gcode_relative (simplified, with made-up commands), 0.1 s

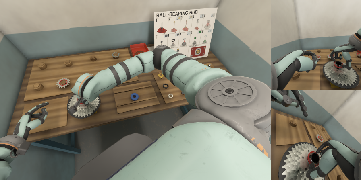R 430 -7 83, -2 9 -100, 97 23 0, 24, tips 13 14 91, 14 63 92, 5 38 53. L 389 111 137, 17 -69 -71, -98 -5 -18, 0, tips 27 -66 80, 24 -92 102, 4 -34 54. Base. Camera 94 -42 578, 41 -34 -84, -58 -81 5

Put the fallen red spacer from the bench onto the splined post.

T1 G91 G1 X-0.3 Y0.0 Z-1.7 A0.0 B0.0 C0.0 S8.1
